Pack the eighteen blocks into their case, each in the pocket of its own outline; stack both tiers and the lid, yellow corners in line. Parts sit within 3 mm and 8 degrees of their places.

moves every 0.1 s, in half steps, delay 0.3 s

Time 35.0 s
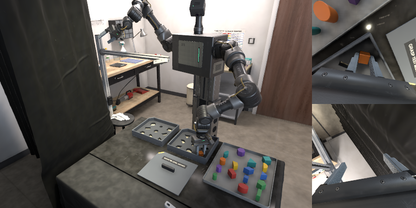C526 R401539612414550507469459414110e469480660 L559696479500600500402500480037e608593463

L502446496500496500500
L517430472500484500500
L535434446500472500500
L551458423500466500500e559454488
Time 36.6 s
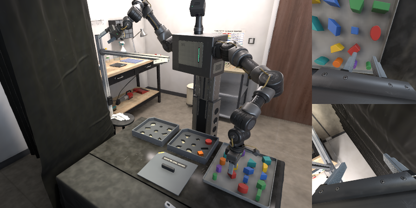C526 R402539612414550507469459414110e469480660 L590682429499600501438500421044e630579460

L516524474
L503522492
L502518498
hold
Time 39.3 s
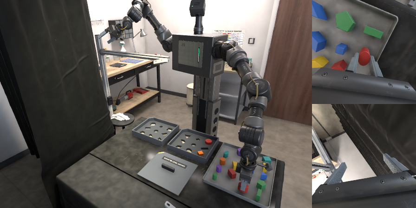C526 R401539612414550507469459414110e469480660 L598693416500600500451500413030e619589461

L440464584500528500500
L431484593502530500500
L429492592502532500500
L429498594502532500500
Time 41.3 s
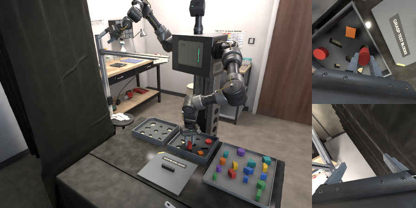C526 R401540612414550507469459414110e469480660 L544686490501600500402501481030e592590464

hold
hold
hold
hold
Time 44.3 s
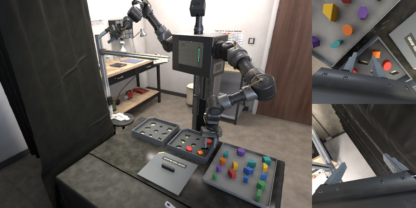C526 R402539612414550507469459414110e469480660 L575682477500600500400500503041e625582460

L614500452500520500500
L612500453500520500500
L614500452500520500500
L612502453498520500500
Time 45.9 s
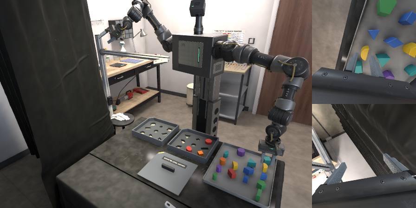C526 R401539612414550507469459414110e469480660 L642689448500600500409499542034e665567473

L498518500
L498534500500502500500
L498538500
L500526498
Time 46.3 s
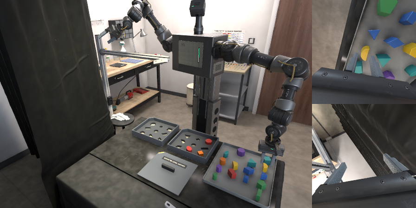C526 R401539612414550507469459414110e469480660 L642689448500600500409499542034e665567473

hold
hold
hold
L500500500500500500466
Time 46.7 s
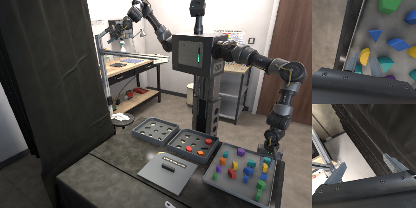C526 R401539612414550507469459414110e469480660 L642696448500600501410499543034e662571472

L500500500
hold
hold
hold
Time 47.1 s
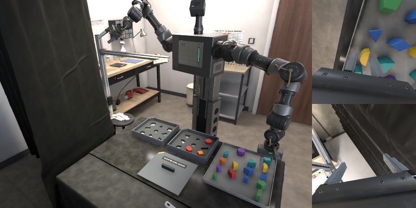C526 R401539612414550507469459414110e469480660 L642696448500600500410499543034e662572471

hold
L500482500
L500454500
L487430507498496500500
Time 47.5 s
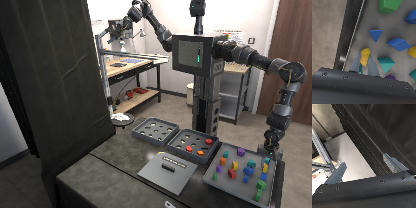C526 R401539612414550507469459414110e469480660 L642696448500600500410499543021e662572471

L462422526500492500500
L434434543500486500500
L413456555502484500500
L400478562502482500500
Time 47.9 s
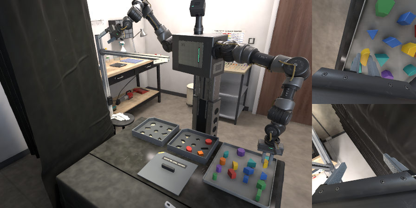C526 R402539612414550507469459414110e469480660 L640686449499600499409500541021e666567473

L396490567502484500500
L396496567500482500500e444528467
L396498567500482500500
L396498565500482500500
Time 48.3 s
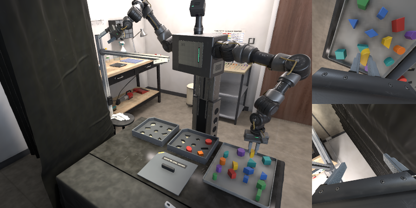C526 R401539612414550507469459414110e469480660 L623678460500600500405500531021e666564473

L398500568502484500500
L398502566502484500500
L396502567500482500500
L396500567500482500500e375538472
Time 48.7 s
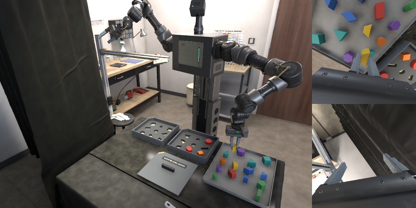C526 R402539612414550507469459414110e469480660 L603678473500600500402500519021e654571467

L398498566500482500500e369534479
L398498564500482500500
L396500567502482500500
L396500567502482500500e354524509
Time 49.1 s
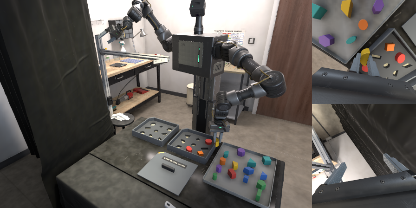C526 R402539612414550507469459414110e469480660 L582678486499600500400499508021e633579461

L398500566500482498500e349510513
L398500566500482500500e346498525
L398502566500484500500e355494533
L407514559500484500500e379506540
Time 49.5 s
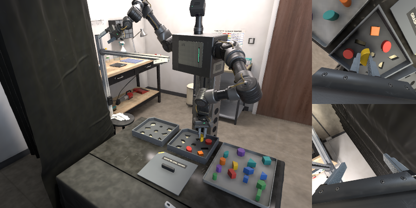C526 R402539612414550507469459414110e469480660 L562678500500600500400500495021e606586460

L424534548500486500500
L453546531
L479546514500496502500
L496536502
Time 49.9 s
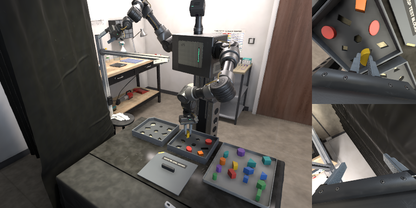C526 R401540612414550507469459414110e469480660 L542680512500600500401500484021e577586466

L502526500
L500514500
hold
hold
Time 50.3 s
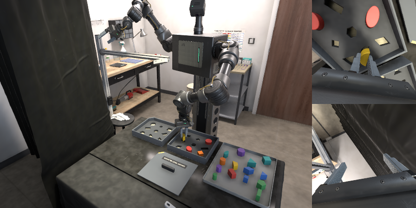C526 R401539612414550507469459414110e469480660 L538688515500600500402500481021e572593471

L500500500
hold
hold
L500506500500498500500
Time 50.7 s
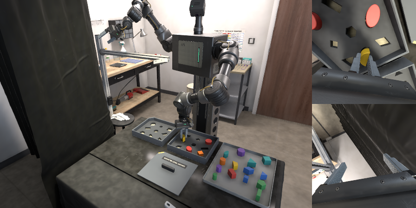C526 R401539612414550507469459414110e469480660 L538690515500600500402500481021e572594472

L498514498
L498520500500498500500
L500520500
L502522500
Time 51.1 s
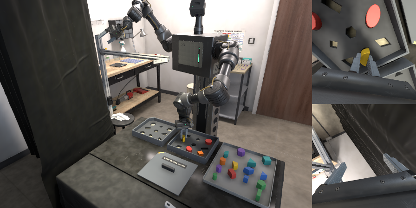C526 R401539612414550507469459414110e469480660 L538690515500600500402500480021e572594472

L500522498
L500514500
hold
hold
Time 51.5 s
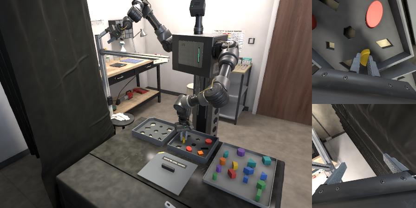C526 R401539612414550507469459414110e469480660 L538695515500600500402500480021e573597473

L500502500500500500510
hold
hold
hold
L500484500
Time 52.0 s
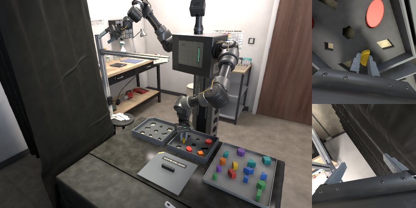C526 R401539612414550507469459414110e469480660 L538696515500600500402500480021e573598473

L500456500
L511434487500494500500
L531430465500486500500e532446461
L552446439500480500500
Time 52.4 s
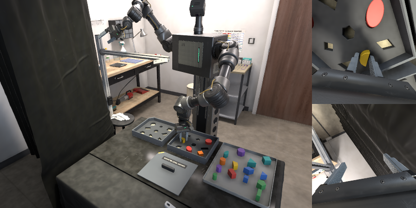C526 R401539612414550507469459414110e469480660 L538695515500600500402500480031e573597473

L566470421500478500500
L574492412502478498500
L575500410502478498500
L575500410500480500503
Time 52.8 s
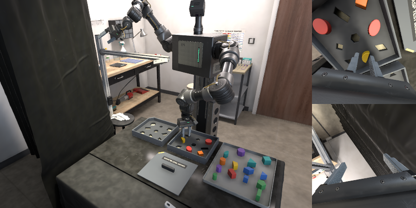C526 R401540612414550507469459414110e469480660 L543683509499600499404499472031e579588466

L574500412500478500500e607474483
L574500412500478500500e601472490
L573500410500478500500e596470494
L575500410498478500500e592470499
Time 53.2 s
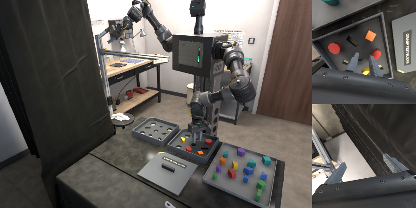C526 R402539612414550507469459414110e469480661 L557682491500600500409500458031e601584460

L574500412500480500500
L575500410500478500500
L575500410500478500500
L574500412498478500500
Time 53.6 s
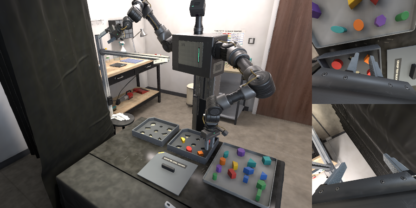C526 R401539612414550507469459414110e469480661 L572682473500600500417500445031e621578458

L575500410498478500500
L573502410500478500500
L574506412500480500500
L568510419500480500500
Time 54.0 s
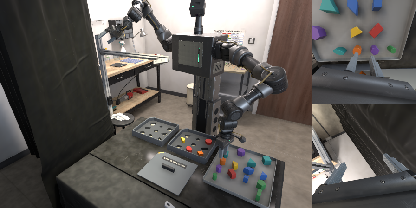C526 R401539612414550507469459414110e469480661 L587682455500600500426500433034e635574460

L561514428498482500500
L543520445498488500500e496504500
L527526467
L511524487
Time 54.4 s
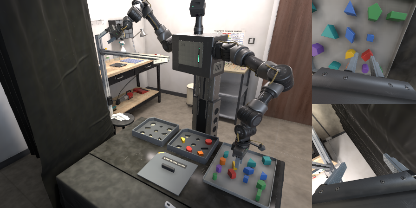C526 R401539612414550507469459414110e469480661 L602683438500600501436500423034e641573462

L504520496
L500512500
L500506500
hold
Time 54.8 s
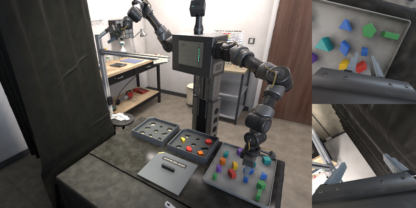C526 R401539612414550507469459414110e469481661 L608688430500600500441500420034e640575462

hold
hold
L498518500500498500500
L498534500500496500500
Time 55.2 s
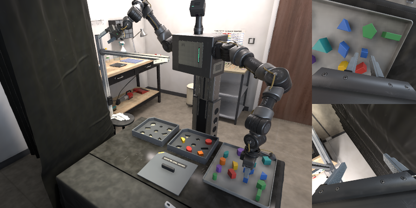C526 R402539612414550507469459414110e469480660 L608689430500600500440500420034e639576462

L498538500
L500526500
L500512500
hold
hold
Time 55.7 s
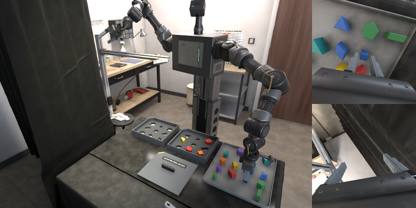C526 R401539612414550507469459414110e469480661 L608694430500600500442500419034e636579462

L500500502500500500466
hold
hold
hold
